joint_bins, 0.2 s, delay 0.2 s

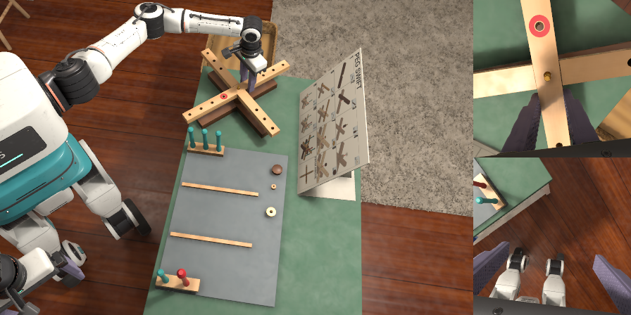R joints 115 21 -92 90 -66 97 -110, 436 -61 328, 0 0 -100, 0 -100 0, 128. L joints 111 118 -108 70 81 -87 39, 126 751 89, 0 -1 -100, -100 8 0, 33. Torso joints 373. Base. Camera 766 149 1172, -35 31 -88, 63 78 2

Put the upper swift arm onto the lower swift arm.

128 128 128 128 128 128 128 255 128 128 128 128 128 128 128 100 128 128 128 128
